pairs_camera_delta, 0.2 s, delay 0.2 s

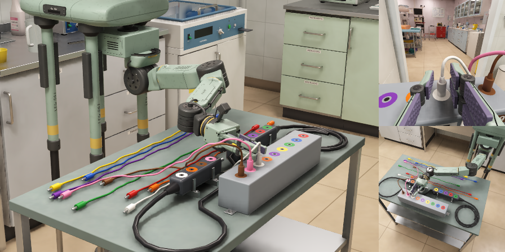R 171 62 1633, 70 35 -62, -71 20 -68, 26. Base. Camera 1576, 1 -94 -33

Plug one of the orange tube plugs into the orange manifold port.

position x=-23 y=-19 z=+25 rotation rx=+4.8 ry=+2.7 rz=+1.9 | base forward=+0 left=+0 turn_left=+0.0
